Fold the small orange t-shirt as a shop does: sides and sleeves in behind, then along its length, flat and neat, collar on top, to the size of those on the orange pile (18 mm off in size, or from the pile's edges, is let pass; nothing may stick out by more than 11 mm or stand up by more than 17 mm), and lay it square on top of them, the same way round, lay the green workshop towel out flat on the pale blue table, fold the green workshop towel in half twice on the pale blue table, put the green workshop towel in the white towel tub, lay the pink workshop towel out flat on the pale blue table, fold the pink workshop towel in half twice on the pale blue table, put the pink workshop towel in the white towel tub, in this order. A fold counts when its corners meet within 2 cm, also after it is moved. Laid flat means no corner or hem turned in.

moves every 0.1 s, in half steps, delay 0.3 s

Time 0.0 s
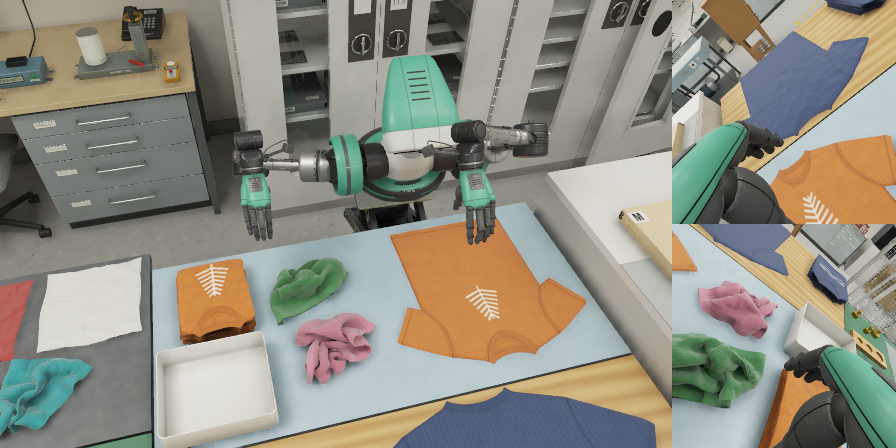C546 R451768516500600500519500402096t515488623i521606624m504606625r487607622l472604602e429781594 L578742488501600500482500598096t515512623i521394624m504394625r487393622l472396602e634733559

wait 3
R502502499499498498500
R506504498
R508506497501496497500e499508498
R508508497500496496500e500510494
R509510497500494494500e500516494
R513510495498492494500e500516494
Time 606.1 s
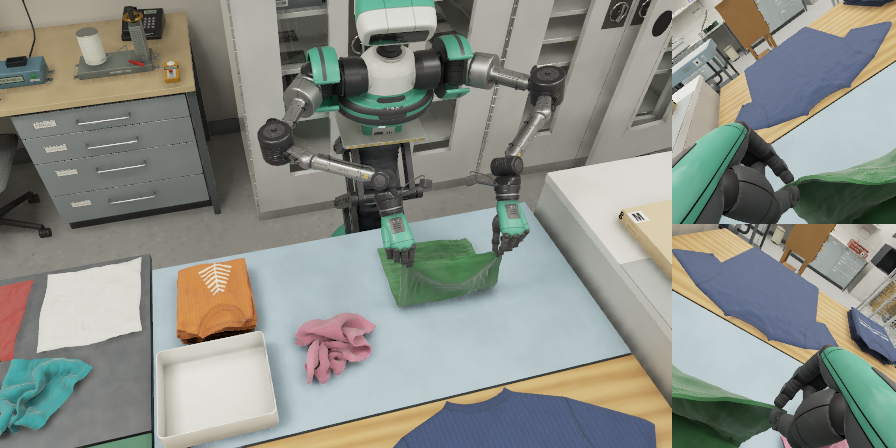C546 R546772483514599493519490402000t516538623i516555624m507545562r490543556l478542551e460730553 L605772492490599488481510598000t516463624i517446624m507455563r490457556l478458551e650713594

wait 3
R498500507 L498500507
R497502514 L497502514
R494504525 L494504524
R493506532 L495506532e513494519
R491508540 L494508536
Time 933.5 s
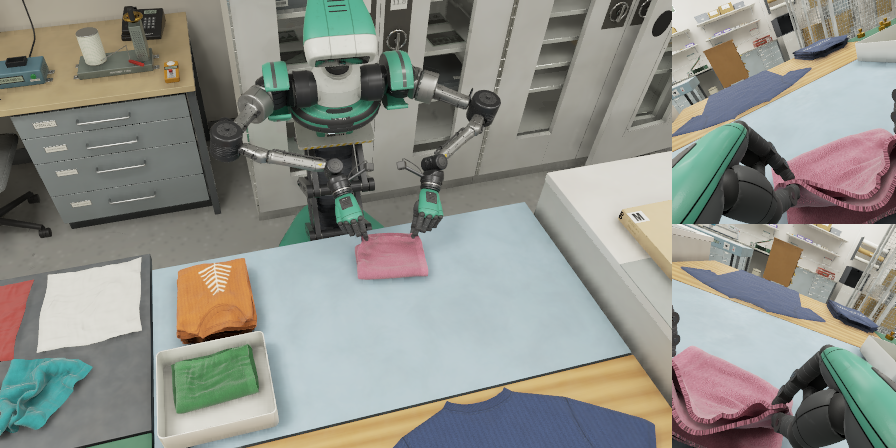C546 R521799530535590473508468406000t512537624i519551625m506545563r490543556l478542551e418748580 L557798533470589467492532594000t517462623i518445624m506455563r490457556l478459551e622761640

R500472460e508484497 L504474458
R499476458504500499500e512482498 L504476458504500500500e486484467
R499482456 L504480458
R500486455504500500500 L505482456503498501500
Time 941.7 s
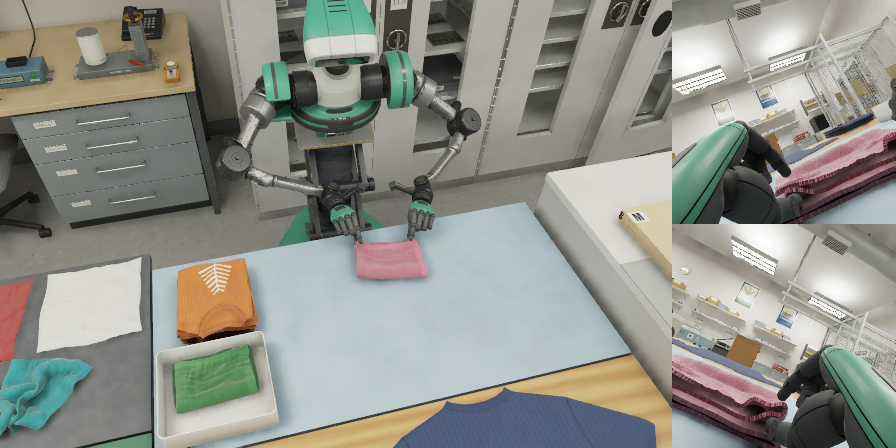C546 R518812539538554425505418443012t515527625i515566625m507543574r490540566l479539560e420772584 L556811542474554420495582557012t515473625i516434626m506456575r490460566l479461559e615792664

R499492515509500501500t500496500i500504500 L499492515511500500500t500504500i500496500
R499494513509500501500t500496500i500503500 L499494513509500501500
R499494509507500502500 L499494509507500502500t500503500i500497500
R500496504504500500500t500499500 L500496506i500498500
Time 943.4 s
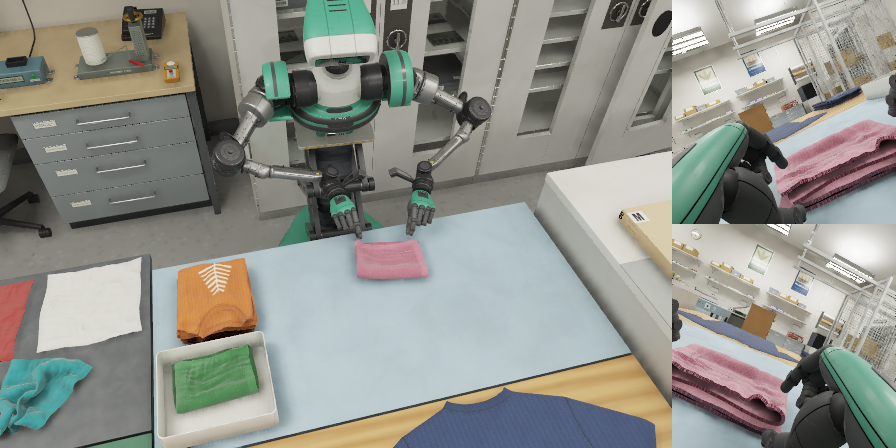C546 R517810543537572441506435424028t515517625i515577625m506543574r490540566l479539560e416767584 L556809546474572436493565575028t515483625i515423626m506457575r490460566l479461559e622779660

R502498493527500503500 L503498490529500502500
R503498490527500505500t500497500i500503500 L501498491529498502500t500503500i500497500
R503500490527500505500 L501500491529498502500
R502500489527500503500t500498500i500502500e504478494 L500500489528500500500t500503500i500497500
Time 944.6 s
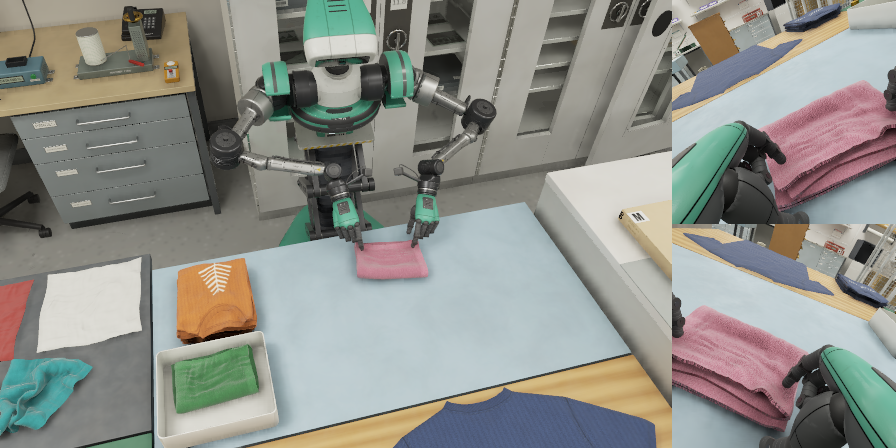C546 R518813539531594485508482402037t514511625i515583625m506543574r490540566l479539560e417758581 L557812542472594481492518598037t515489625i515418626m506457575r490460566l479461559e620772643

Le501494497
hold
hold
hold
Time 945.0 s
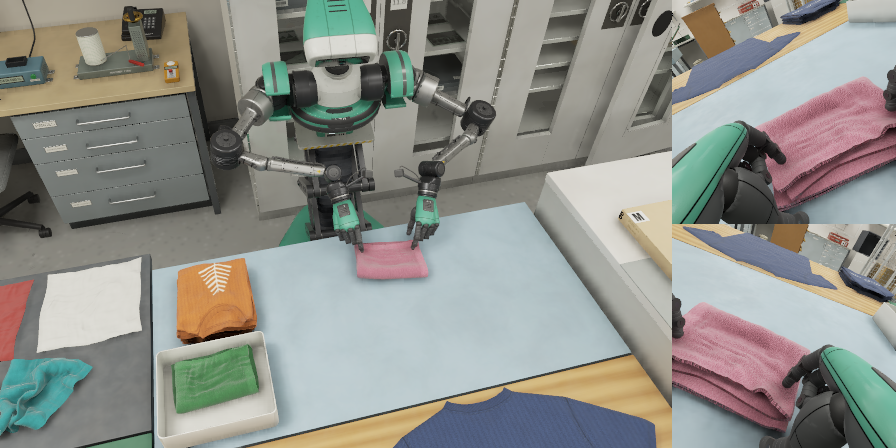C546 R518813538531594487508484402037t514511625i515583625m506543574r490540566l479539560e417758581 L557812541472594482492516598037t515489625i515418626m506457575r490460566l479461559e620772643

R498500501503500501500 L500500500503500501500
R500502500505500502500t500501500i500499500 L500502500506500500500
R499504498509500501500 L500504500509498501500
R502504499511498500500 L499506498511498502500
R499506498513498501500 L501506497511500502500
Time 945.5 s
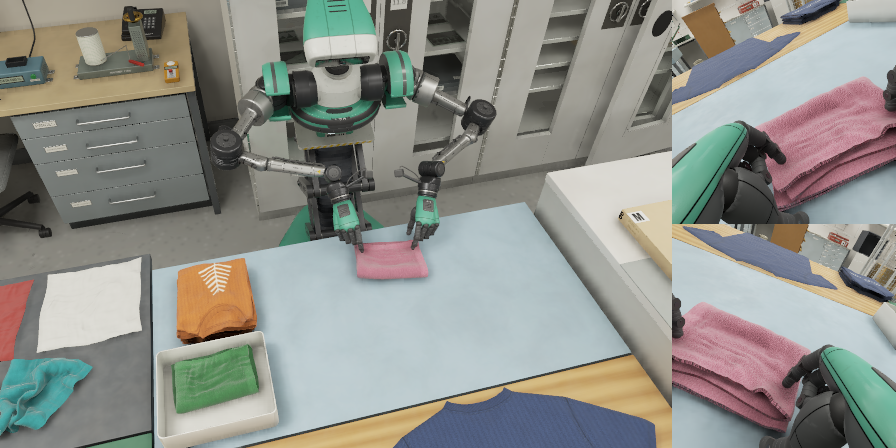C546 R518813538531594488508485401037t514511625i515583625m506543574r490540566l479539560e417758581 L557812541472594483492515599037t515489625i515418626m506457575r490460566l479461559e620772642

R499504498513500501500e508490497 L501506497513500501500
R500504500511500502500 L500504500511500500500
R500504500507500502500 L500504500509500501500
hold
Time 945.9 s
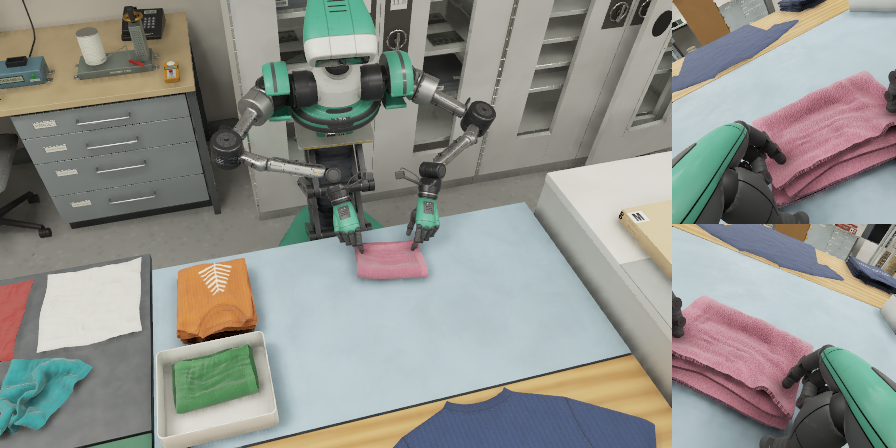C546 R518814538530595496509493401036t514512625i515582625m506543574r490540566l479539560e418757581 L557814541471595490492508599036t515489625i515418626m506457575r490460566l479461559e619772640

R500502500
hold
hold
R499500503 L500502504i500501499
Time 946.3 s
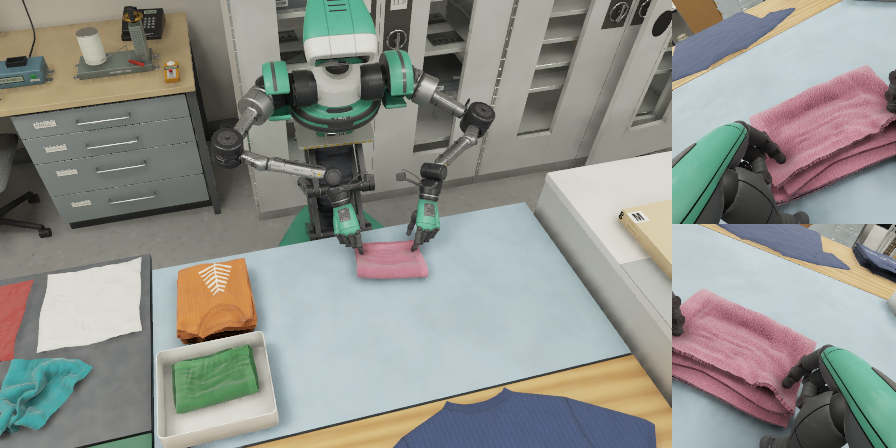C546 R518815538529596499508497400036t514512625i515582625m506543574r490540566l479539560e419756581 L557814541470595495491503600037t515489625i515417626m506457575r490460566l479461559e618771639

R498500507502498499500 L499502509500498500500
R498502511 L497502516
R497502516500496500500 L494502519500496500500i499502500
R496502518500496500500 L494502524
R494500519500496500500 L494502525502496499500
R494500519502496499500 L495502527502496499500i500503501
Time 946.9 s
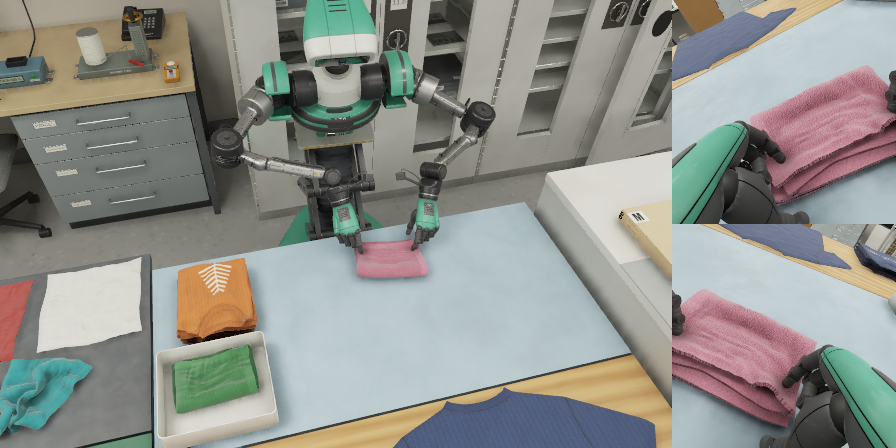C546 R518815540530596500509497400036t514512625i515583625m506543574r490540566l479539560e417756581 L556814543470595494491503599037t515489625i515417625m506457575r490460566l479461559e619771640

R494500519502496499500i500498500 L493502526500496500500
R496502518500496500500 L493502526500496500500
R496502518500496500500 L493502528502496499500
R495502521500496500500 L495502527502496499500i501503500
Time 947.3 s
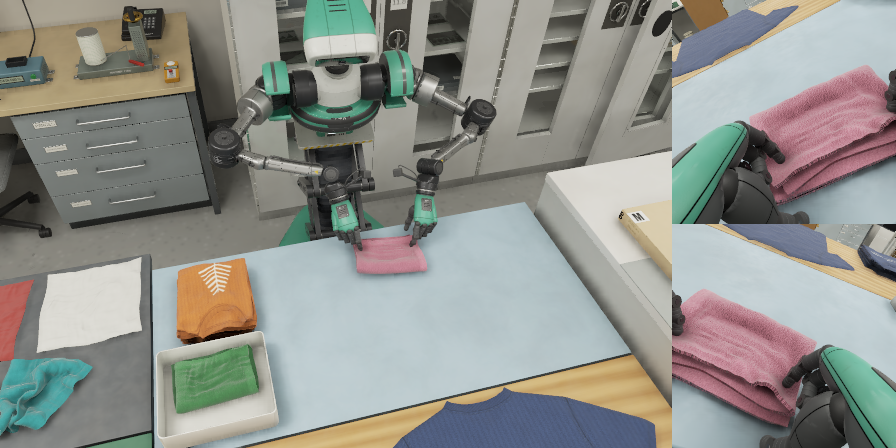C546 R517815543530595501512497401036t514512625i515583625m506543574r490540566l479539560e415757582 L555814548471595493488503599037t515489625i514417625m506457575r490460566l479461559e621771643

R495500521502496499500 L494502525502496499500i501504500
R495500521501494502500i500498500e491492503 L493502526503494501500
R494500519 L493502526
R496500518500496500500 L493502528500496500500
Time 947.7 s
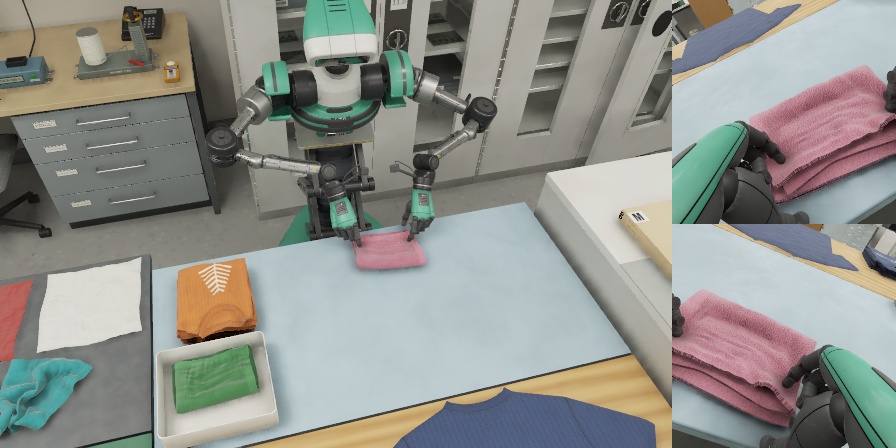C546 R516815547530595502515497401036t514512625i515583625m506543574r490540566l479539560e413757583 L554814553472596492485504599037t515489625i515418626m506457575r490460566l479461559e622770646

R496502518502496499500i500498500 L493502528500496500500
R494500519502494499500 L493502526502496499500
R495500521 L494502525502496499500i499502499
R494502519500496500500 L494502525502494499500
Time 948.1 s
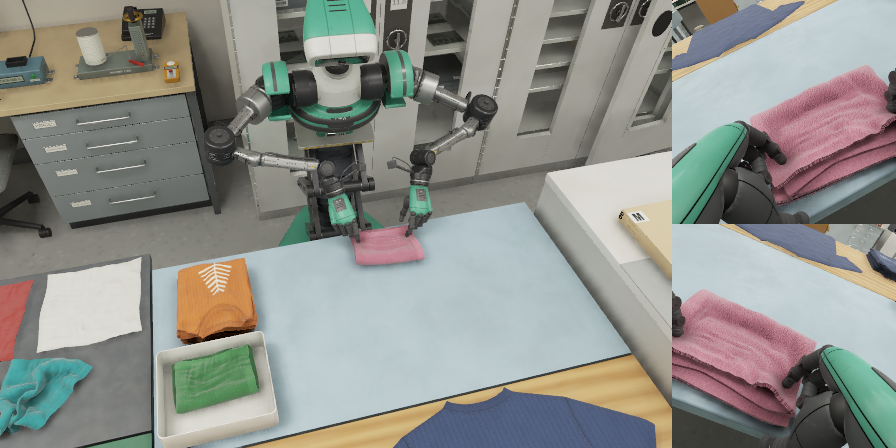C546 R515815551530595502518497402036t514512625i515582625m506543574r490540566l479539560e411756584 L553814558472595491482504598036t515489625i516419626m506457575r490460566l479461559e623770649

R497502520500496500500 L493502526
R496500518500494500500 L494502524501496502500
R495500517 L494502524501496502500
R496500512 L496502518
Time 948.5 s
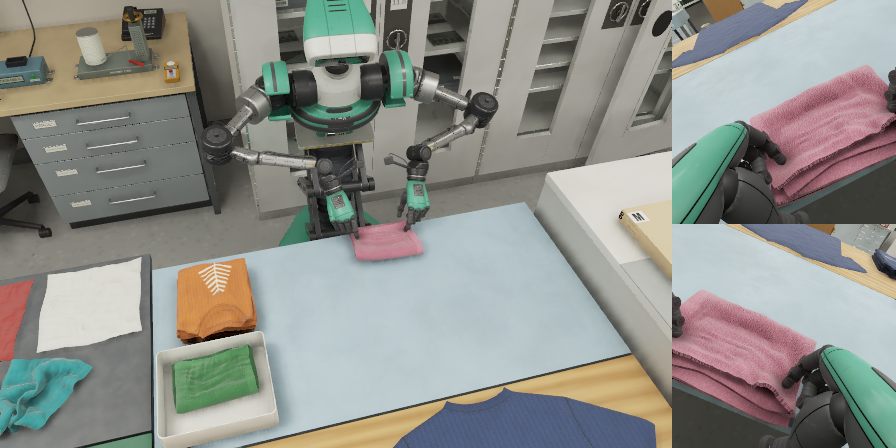C546 R514815555530595504521497402036t514512625i515582625m506543574r490540566l479539560e409756585 L552814563472596490478503598036t515489625i515419625m506457575r490460566l479461559e623769651

R499502509501498502500 L496502512502498499500i500501501
L498502507
R501500502
R500500500502500499500
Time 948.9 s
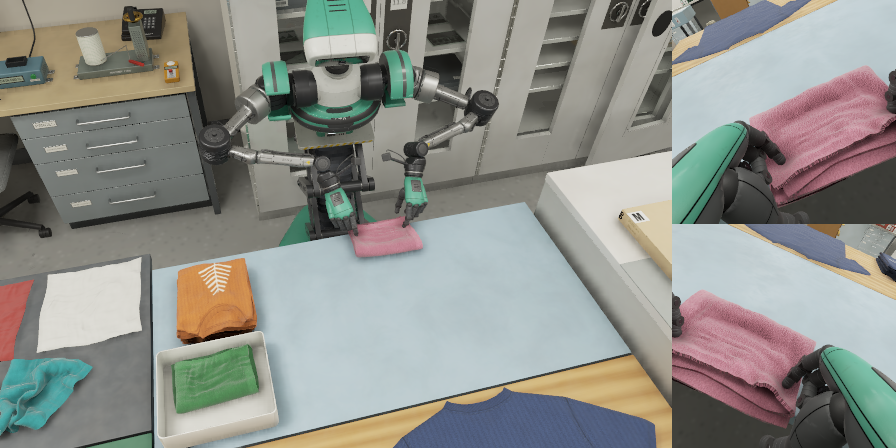C546 R513815558530595504523497403036t514512625i515582625m506543574r490540566l479539560e408757586 L551814567472595490476504597036t515489625i515419625m506457575r490460566l479461559e624769653

hold
hold
R499502503496500500500 L498504501497500499500
R500504504491500499500i500498501 L499506503490500497500i501503500
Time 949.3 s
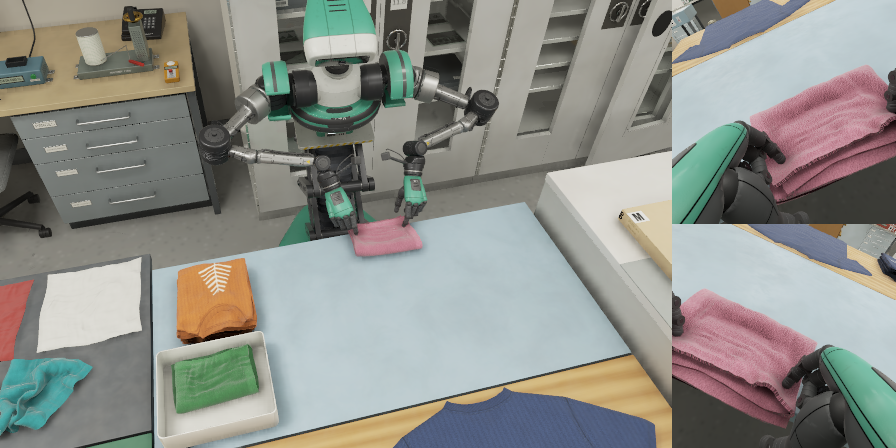C546 R513815558529595505524497403036t514512625i515582625m506543574r490540566l479539560e408757586 L551814568472596490476503597037t515489625i515417626m506457575r490460566l479461559e624769653

R498508505486500497500 L498510505483500495500i501503500
R498510505481500494500e493512505 L498512507481500494500
R498512505476500494500 L496514508476500494500e504502516
R500512504475500494500 L498514505474502493500i500503500
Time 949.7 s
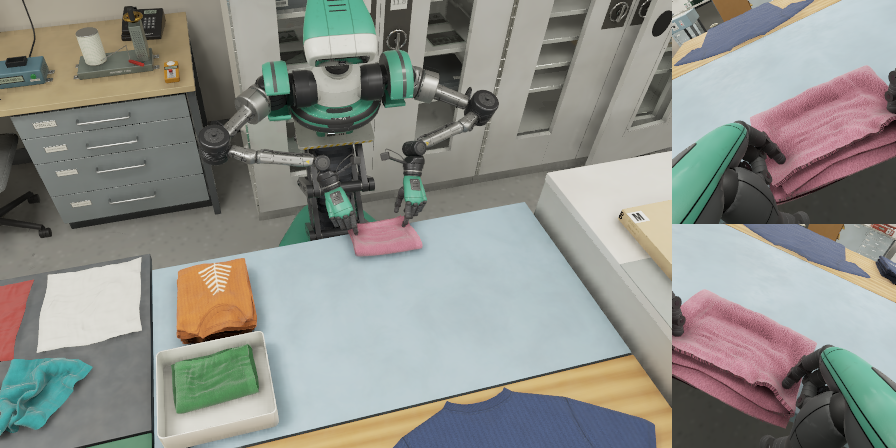C546 R513815559530595501524493403036t514512625i515582626m506543574r490540566l479539560e407758587 L551815568474595485475508597037t515489625i515418626m506457575r490460566l479461559e624769655

R500512504475500494500i500498499 L498512505472502493500
R498512505474500493500t500501500i500500499 L498514505472500493500t500499500
R498512505474500493500t500503500i500498500 L498514505470500494500t500495500i500505500m500500499
R499510503472500493500t501508499i501492499m500500498r500500499l500500498 L498512505470500494500t500499500i500502500m501500500
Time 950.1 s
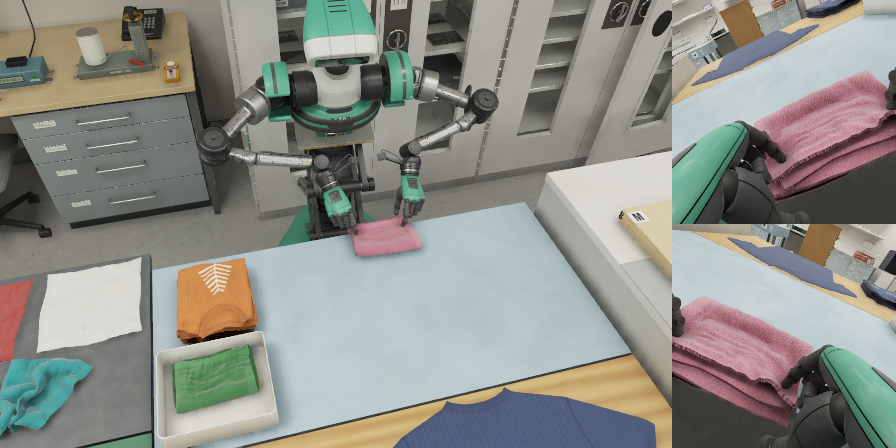C546 R513817559534593486524477406036t514512625i515581626m506543574r490540566l479539560e406762588 L551817568478593469477526594037t515489625i515418626m506457575r490460566l479461559e625770658

R500510500472500493500t501503500i500495500m499500500r500500501l501500500 L497512503471502491500t500498500i500503500
R500510500471500491500t500505500i500494500m499500500r500500499l501500500e505526507 L498510501471502491500t500493499i500510499m500500498r500500498l500500498
R499510498471500491500t500500501i500498500m500500501r500500501l500500501 L499510498471500491500t500496500i500504500m499500500r500500501l500500501
R500508496469502492500t500501500i500497500 L500510496470500494500t500496500i500505500r500500501l500500501
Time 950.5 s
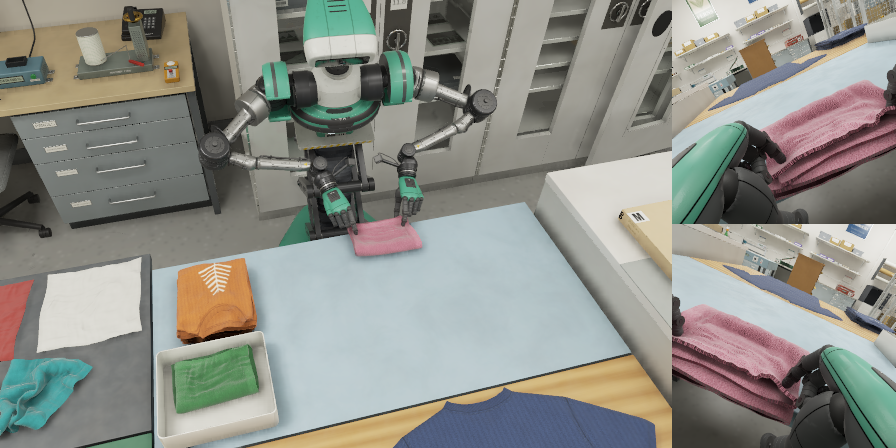C546 R513819559538587469523458412030t515517624i516580625m506543573r490540565l479539559e405768590 L550818569482585451478545586034t515486625i515417626m506457574r490460566l479461559e624773661

R500508496469502492500t500508499i500490499m501500499r500500499l500500499 L500510496470500494500i500505500m500500501
R502506493472500493500t500505500i500496500m500500501r499500500l501500500 L500508494472502493500t500496500
R502504493i500495500m500500501r500500501 L502504493i500505500
R502500493497500499500t500503500i500496500r500500501l500500501 L501500491497500499500t500496500i500505500
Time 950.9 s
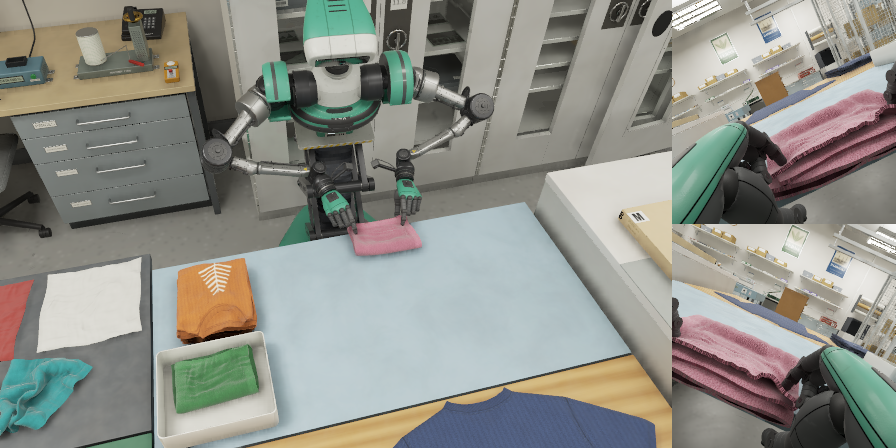C546 R513820558543577452519440422027t515519625i515577625m506543574r490540566l479539560e407773591 L551819568486574435481563575027t515481625i515422625m506457574r490460566l479461560e622778663

R503492490511500502500i500495500 L503494490509500501500t500496500i500505500
R502490489519500506500t500505500i500495500e499474492 L503492490516500503500t500496500i500505500
R503490490519500506500i500495500 L504490492517500505500t500496500i500505500
R502492495514500503500t500501500i500497500 L500492496514500503500i500505500
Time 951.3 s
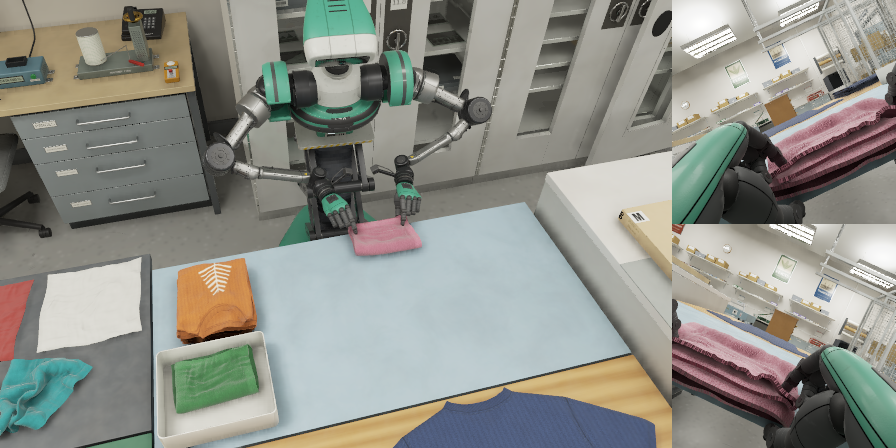C546 R513820557545571446518434427019t515524625i515572625m506543574r490540566l479539560e407774591 L551819566487569428482570570021t515477625i515426626m506457574r490460566l479461560e622779662

R501494497509500501500t501509498i501491498m500500499r500500499l500500499 Lt500497499i500504499
Rt502517495i502484495m500500497r500500497l501500497 L499498498t500489497i501512497m500500498r500500498l500500498
R500500500t502520494i503480494 Lt501482495i502519495m500500497r500500497
Rt501515495i502485495m500500497r500500497l501501497 Lt501483495i502519495m500500497r500500497l501500497
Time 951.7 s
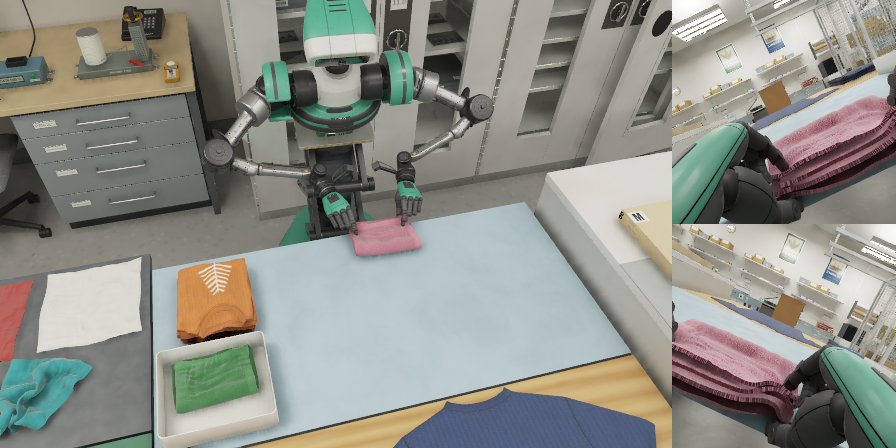C546 R514818556542578454520443420015t515527625i515569626m506543574r490540566l479539560e406770590 L551818565486575436481562576015t516473625i515430626m506457574r490460566l479461560e623776662

Rt500511496i501487496m500500497r500500497l501500497 Lm500500497r500500497
Rt500508497i500489497m500500497r500500497l500500498 Lt500495498i501511497m500500497r500500497l501499497
Ri501489497m500500497r500500497l500500498 Lt500497500i501509498m500500497r500500497
R499502498505500502500t501510497i502487496m500500497r500500497l500500498 L502502499505500502500t500499500i501507498m500500497r500500497l500500498
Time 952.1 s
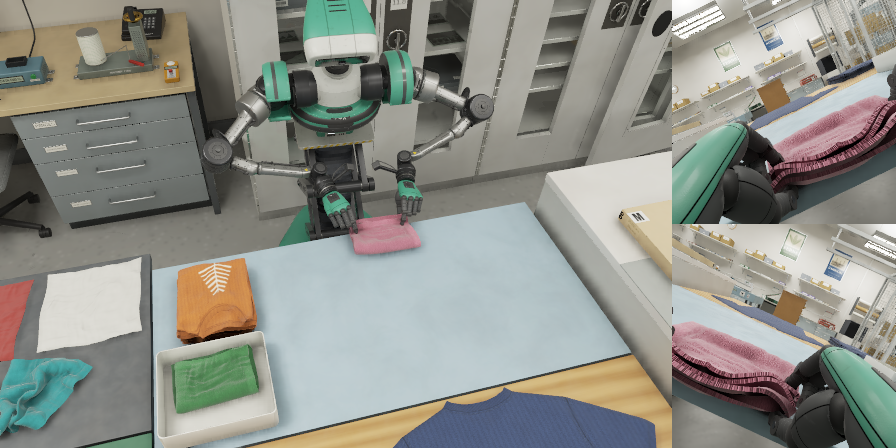C546 R514817556542579455520443420002t516536622i517562624m506543571r490540563l479540556e406770590 L551817565486575436481562576000t516461622i515437624m506457571r490460563l479461557e623776662

R499502498510500503500m500500497l500501498 L501502497508500504500t500496499i501508498m500500497r500500497l500500498
R500500496514500503500t501511497m500500497r500501498l500501498 L502500495512498504500t501490497i502514496m500500497l500500498
R500498494517500505500m500500497 L502498495517498505500t501489497i502515496r500499498l500499498
R499496492522500507500t501512496i502486496m500501498r500501499l500501499 L504496492521498505500m500499498
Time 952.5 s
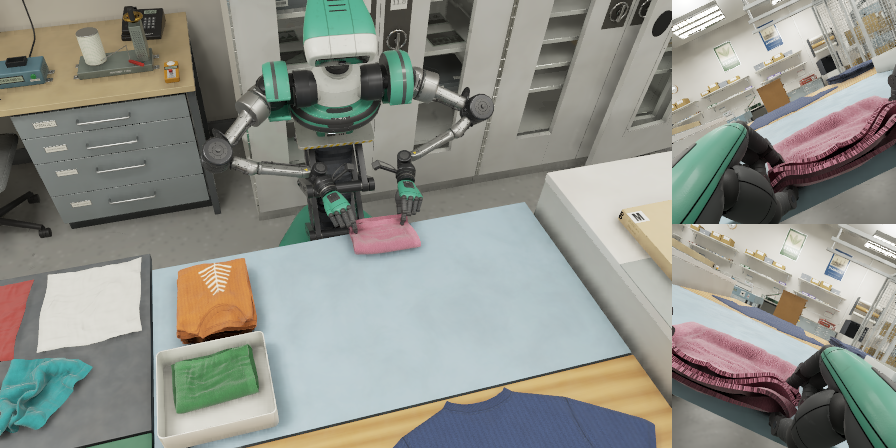C546 R514817556542580456520445419002t515536623i516562624m507543567r490540559l479539553e406769590 L551817565485576437481560577001t516463623i515437625m506457567r490460560l479460554e623776662

R499496492524502508500r499501499l500501499 L504496492521500505500t501489496i503515495r499499499l500499499
R501494491524502508500m500501499 L504494492523500504500t501488496i503515495m500499499r499499499l500499499
R502492493524500506500r500501499e507470489 L504492492521500505500
R502490495517500505500r500501499 L502490493517500505500r500499499
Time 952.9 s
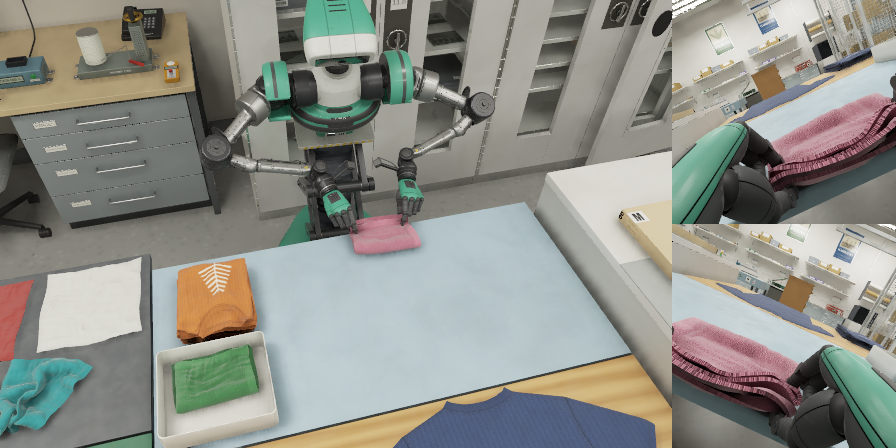C546 R514817555539586466522456413002t515536623i516562624m507544563r490541557l478541552e406766589 L551816565483582445478551583000t516462623i515438625m506456564r490459557l479459552e624774660

R500490496510500503500r500502499 L500490496r500498499
R501488497i502487496 L500488496504500500500
R501486497t502513496 L501486497
R501484497502500499500 L501486497503500501500
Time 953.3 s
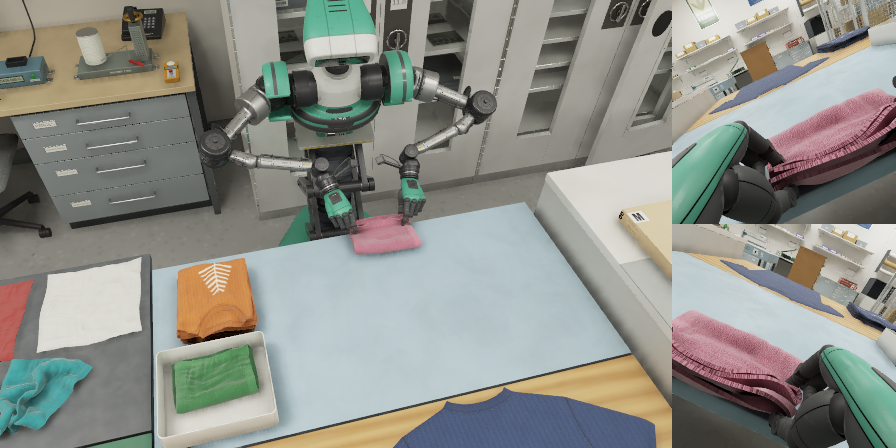C546 R514815554536591478523469408002t515535623i516561624m507545563r490542556l478541551e407761587 L552815564480588456477540589000t516461623i517439625m506455563r490458556l478458551e624772658

R501486497503500501500 L501486497
R501488497503500501500i502486496 L501488497
R502492499 L501492497
R500494500t502514495
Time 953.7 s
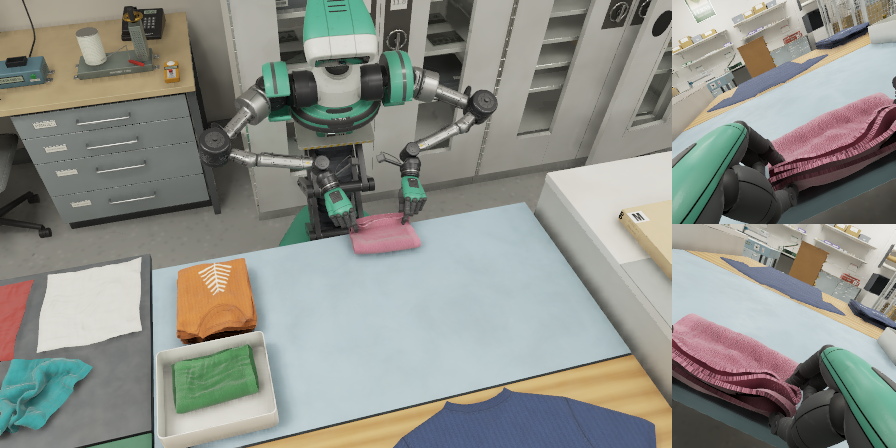C546 R514813554535591479523470407002t515536623i516561624m507545562r490543556l478541551e407760587 L552813563480588458477538590000t516461623i517439625m506455563r490457556l478458551e624771658

Ri501486495 L500498500
Rt501515495 Li502515495
Ri502486495
R500500500
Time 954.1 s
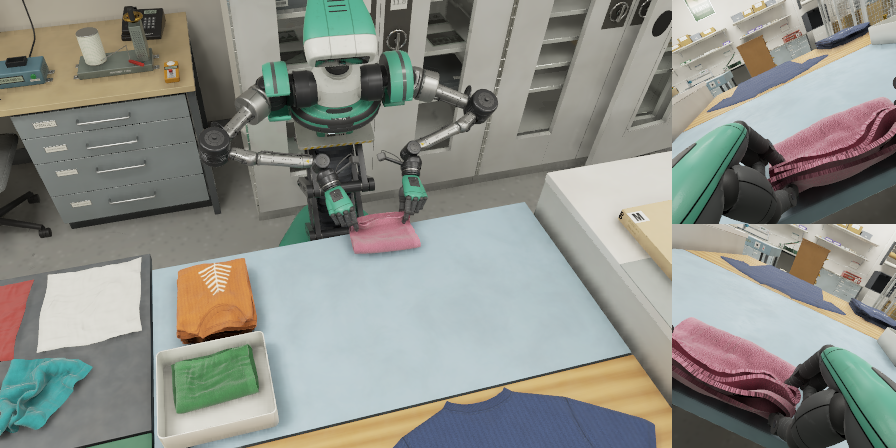C546 R514811553535592480523471407002t515535623i517560625m507545562r490543556l478541551e407759587 L552811563480588458477538590000t516461623i517439625m506455563r490457556l478458551e624771658

hold
R500498500 L499498498
R502490495 L502490493503500501500t500488496
R502482489 L501482487504500500500
R505470479 L503470480505500502500
R505462473500498500500 L505462473507500502500i501516495e499486475
R507452468e502470495 L507452466507500502500
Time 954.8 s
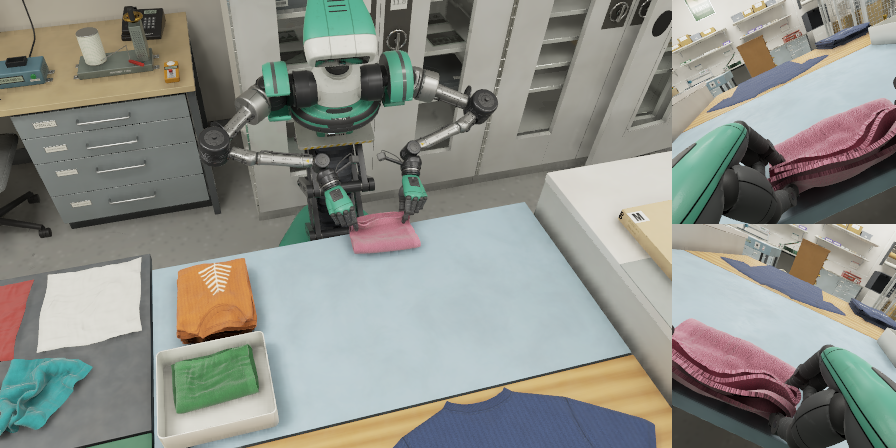C546 R514810553535592480523471407002t515535623i516560625m507545562r490543556l478541551e407758587 L552810562480589459477537590000t516461623i517439625m506455563r490457556l478458551e624770657

R508448463e502468495 L505448462509500501500t501487495i502516494
R509446460499500498500e507470495 L506446459507500502500i503516494
R507446461e507474495 L506446459505500502500
R507448461e509474495 L508446459t501486495
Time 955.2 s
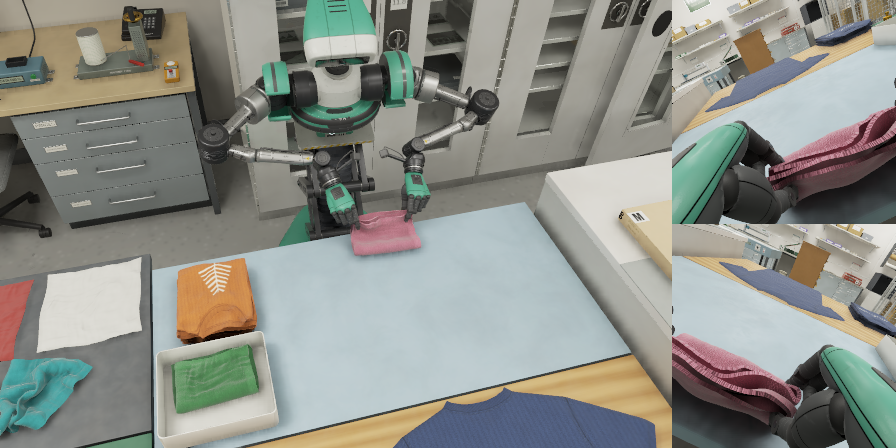C546 R515803547535592480524471407002t515535623i516560625m507545562r490543556l478541551e408753586 L553802556479590463477532592000t515462623i515439625m506455563r490457556l478458551e624768651

R508448459 L508448459
R507446457 L508446459
R508448459 L508450459
R508448459 L507448457
